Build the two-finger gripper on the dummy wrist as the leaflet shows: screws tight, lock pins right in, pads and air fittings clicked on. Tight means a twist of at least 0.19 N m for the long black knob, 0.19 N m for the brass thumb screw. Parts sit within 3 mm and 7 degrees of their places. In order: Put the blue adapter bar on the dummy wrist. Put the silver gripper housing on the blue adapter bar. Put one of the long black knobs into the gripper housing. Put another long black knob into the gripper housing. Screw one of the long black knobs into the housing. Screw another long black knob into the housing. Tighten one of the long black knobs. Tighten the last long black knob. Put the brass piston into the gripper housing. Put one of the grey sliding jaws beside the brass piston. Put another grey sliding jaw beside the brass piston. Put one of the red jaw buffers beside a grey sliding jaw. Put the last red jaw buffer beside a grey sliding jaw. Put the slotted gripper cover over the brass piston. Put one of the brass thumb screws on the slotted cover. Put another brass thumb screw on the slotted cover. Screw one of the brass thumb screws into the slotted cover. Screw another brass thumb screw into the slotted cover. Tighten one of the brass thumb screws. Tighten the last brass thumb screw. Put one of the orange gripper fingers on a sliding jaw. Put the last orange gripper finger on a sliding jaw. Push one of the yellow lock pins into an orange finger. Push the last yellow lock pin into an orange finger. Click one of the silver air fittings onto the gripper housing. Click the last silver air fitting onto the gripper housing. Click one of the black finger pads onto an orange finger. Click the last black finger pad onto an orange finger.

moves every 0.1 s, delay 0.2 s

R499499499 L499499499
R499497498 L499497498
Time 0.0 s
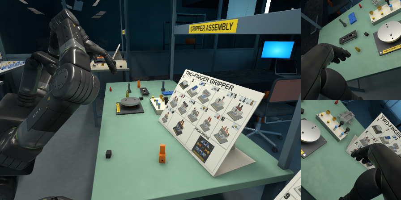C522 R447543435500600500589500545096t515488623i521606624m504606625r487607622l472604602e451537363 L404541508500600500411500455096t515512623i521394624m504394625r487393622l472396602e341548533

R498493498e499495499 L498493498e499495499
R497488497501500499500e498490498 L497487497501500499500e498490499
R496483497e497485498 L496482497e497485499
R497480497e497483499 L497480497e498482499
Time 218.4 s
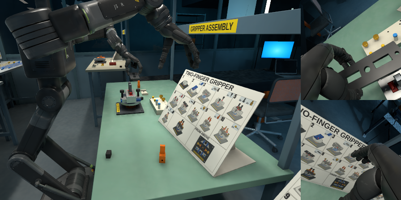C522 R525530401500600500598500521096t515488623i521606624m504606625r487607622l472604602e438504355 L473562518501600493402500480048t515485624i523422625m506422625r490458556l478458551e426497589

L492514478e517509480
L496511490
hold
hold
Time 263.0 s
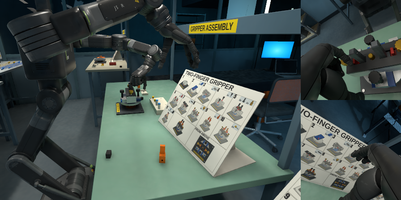C522 R525530401500600500598500521096t515488623i521606624m504606625r487607622l472604602e439506355 L485578488499600500585500552038t515493625i516422626m507456574r490460566l479461560e450516544

L493499491i497493500
L490499493i498490500
L488499496i499488500
L485499498i499485500
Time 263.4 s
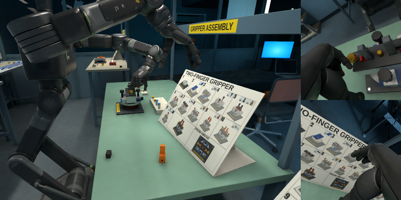C522 R525530401500600500598500521096t515488623i521606624m504606625r487607622l472604602e439506355 L485578484500600500585500553037t515493625i514425625m507456574r490460566l479461560e450516542

L484500503i500482500
L483499507i500480500
L485500512i501483499
L494498513i502495500
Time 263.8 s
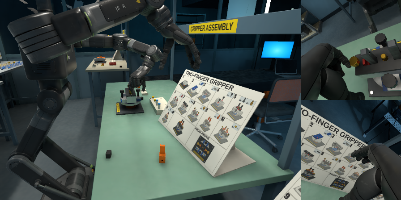C522 R526530401500600500598500521096t515488623i521606624m504606625r487607622l472604602e439506355 L482578483500600500585500553042t515493625i513414625m507456574r490460566l479461560e450515545

L501500511i501504501
L505500509i501508501
L506500506i500508501
L507499505i500507500
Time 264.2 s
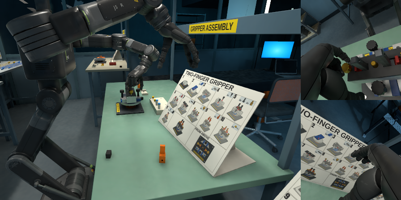C522 R525529402500600500598500521096t515488623i521606624m504606625r487607622l472604602e439506355 L479578488500600500585500553046t515493625i515407625m507456574r490460566l479461560e449515550

L509499503i499509500
L511499499i499512500
L511498494i498513500
L510498490i496513500
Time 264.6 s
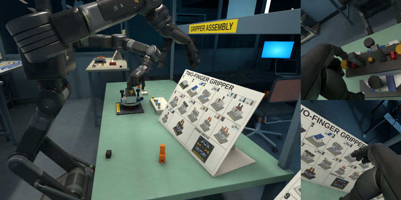C522 R525529401500600500598500521096t515488623i521606624m504606625r487607622l472604602e439506355 L482578489499600500585501552046t515493625i518406625m507456574r490460566l479461560e449516549

L506499486i495509500
L500499484i495502500
L494500488i497497500e500497496
L490499492i498493500
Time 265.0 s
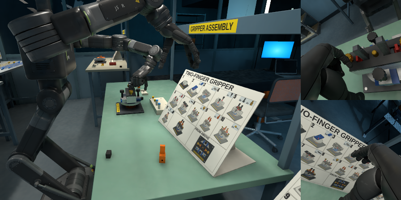C522 R526530401500600500598500521096t515488623i521606624m504606625r487607622l472604602e439506355 L485578486499600500585500552038t515493625i516424625m507456574r490460566l479461560e450517543

L488499497i498490500
L486499500i499488500
L485499504i499486500
L485499508i500485500
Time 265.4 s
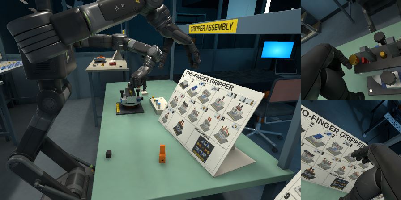C522 R525530401500600500598500521096t515488623i521606624m504606625r487607622l472604602e439506355 L484578483500600500585500553037t515493625i514424625m507456574r490460566l479461560e450516543

L489499511i502492500
L495499512
L500500511i502502500
L504500510i501505500
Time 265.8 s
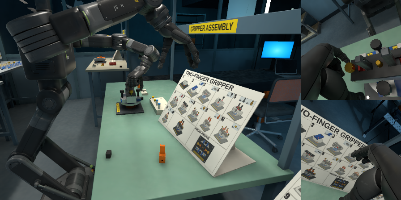C522 R525529401500600500598500521096t515488623i521606624m504606625r487607622l472604602e439506355 L479578485500600500585500553045t515493625i514408625m507456574r490460566l479461560e449516548

L506499507i501506501
L508498505i500507501
L509499502i499509501
L511499499i498512500
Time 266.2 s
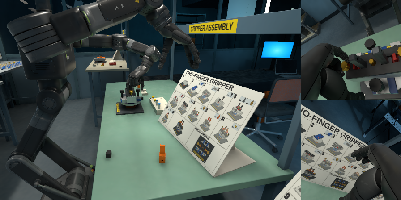C522 R525530401500600500598500521096t515488623i521606624m504606625r487607622l472604602e439506355 L480578488499600500585500553046t515493625i516407625m507456574r490460566l479461560e449516550

L510499494i498513500
L509499490i497512500
L505499485i496508500
L500500485i496501500
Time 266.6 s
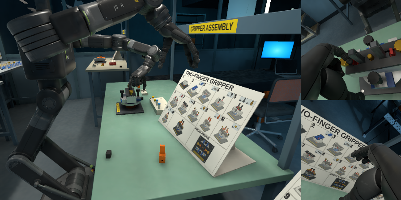C522 R525529402500600500598500521096t515488623i521606624m504606625r487607622l472604602e439506355 L484578489499600501586500552042t515493625i520416626m507456574r490460566l479461560e450517546

L494500488i496496500e500498496
L490499492i496492500e499497501
L487499496i497489500e499498505
L486499500i499487500e498497508
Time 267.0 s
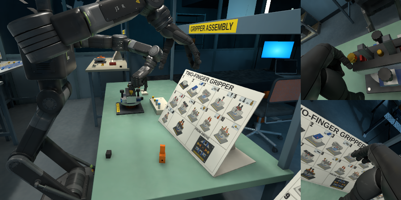C522 R525530401500600500598500521096t515488623i521606624m504606625r487607622l472604602e439506355 L485578484500600500585500553036t515493625i514426625m507456574r490460566l479461560e450517542

L485500504i499485500
L485499508i500484499
L489499511i501491499
L495499512i502497500
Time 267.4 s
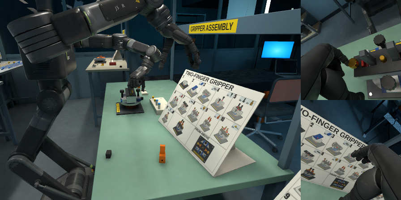C522 R525530401500600500598500521096t515488623i521606624m504606625r487607622l472604602e439506355 L481578483500600500585500553043t515493625i512412625m507456574r490460566l479461560e450515545

L500500511i502503501
L503500509i502506501
L506499507
L508499505i500507500
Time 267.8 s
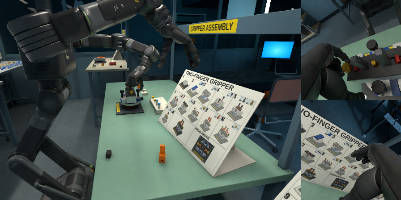C522 R525530401500600500598500521096t515488623i521606624m504606625r487607622l472604602e439506355 L479578487500600500585500553046t515493625i515408625m507456574r490460566l479461560e449515549

L510499503i499509500
L510499499i498511500
L511499494i498512501
L509499489i497512500
